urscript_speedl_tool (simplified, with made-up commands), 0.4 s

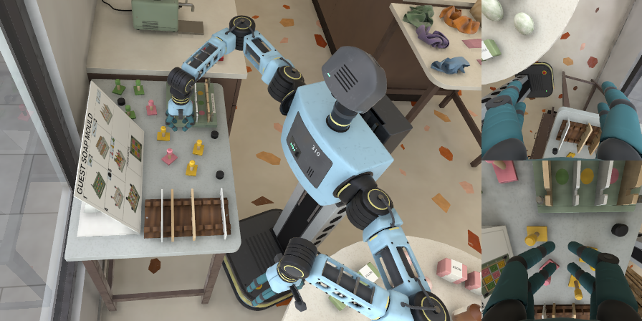R -55 1075 887, 0 100 1, 99 -1 11, 17, tips 19 -17 132, 19 17 131, -19 16 131, -19 -16 131. L 249 981 287, 0 100 0, -93 0 -37, 112, tips 19 66 131, 19 -66 131, -19 -66 131, -19 66 131. Base. Camera 2031, 13 81 57, 99 -16 0

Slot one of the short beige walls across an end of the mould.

right: speedl(in_tool([-0.255, 0.031, -0.003, 0.00, 0.00, 0.00]), a=5)
right: rq_move(215)
right: set_thumb([0.000, 0.000, 0.000])
right: set_index([0.000, 0.000, 0.000])
right: set_middle([0.000, 0.000, 0.000])
right: set_ring([0.000, 0.000, 0.000])
left: speedl(in_tool([0.001, 0.000, 0.000, 0.00, 0.00, 0.00]), a=5)
left: rq_move(0)
left: set_thumb([0.000, 0.000, 0.000])
left: set_index([0.000, 0.000, 0.000])
left: set_middle([0.000, 0.000, 0.000])
left: set_ring([0.000, 0.000, 0.000])
set_base([0.000, 0.000, 0.000])
